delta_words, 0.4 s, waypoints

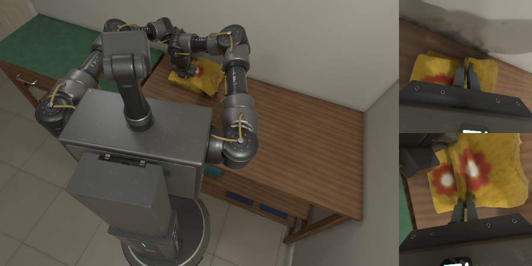R -27 862 899, 11 90 42, 94 4 -33, 8. L 11 863 1031, 48 83 29, 87 -40 -30, 8. Base. Camera 942, 4 84 54, 100 -4 0

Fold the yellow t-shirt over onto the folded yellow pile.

R left 22 down 1 away 9 tipnear 1 ccw 2 tipright 1 close 1 L left 25 down 1 away 10 tipnear 1 ccw 1 tipleft 1 B500500500
